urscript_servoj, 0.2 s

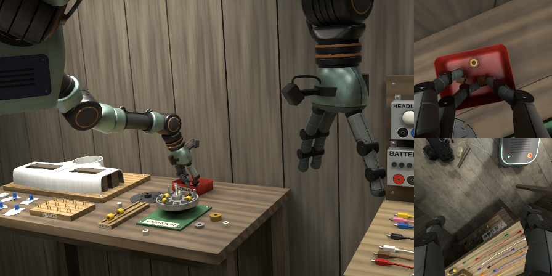R joints -30 130 108 -61 50 108, 447 -431 1121, 0 0 -100, 0 100 0, 126, tips 0 -75 146, 12 74 147, -12 74 147. L joints 26 29 47 29 -56 81, 580 535 831, 34 10 -93, 22 -98 -3, 23, tips 0 14 146, 12 -41 146, -12 -12 147. Torso joints 836. Base. Camera 28 -981 1323, 37 91 -21, 92 -39 -7
servoj([-0.5207, 2.2652, 1.8853, -1.0590, 0.8691, 1.8865]) # right
rq_move(0) # right
set_thumb([0.000, -0.075, 0.146]) # right
set_index([0.012, 0.074, 0.147]) # right
set_middle([-0.012, 0.074, 0.147]) # right
servoj([0.4488, 0.5125, 0.8186, 0.4985, -0.9821, 1.4212]) # left
rq_move(208) # left
set_thumb([0.000, 0.014, 0.146]) # left
set_index([0.012, -0.041, 0.146]) # left
set_middle([-0.012, -0.012, 0.147]) # left
set_torso([0.836])
set_base([0.000, 0.000, 0.0000])

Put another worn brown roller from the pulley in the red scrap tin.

servoj([0.4476, 0.5129, 0.8203, 0.4984, -0.9827, 1.4210]) # left
rq_move(213) # left
set_thumb([0.000, 0.014, 0.145]) # left
set_middle([-0.012, -0.011, 0.146]) # left
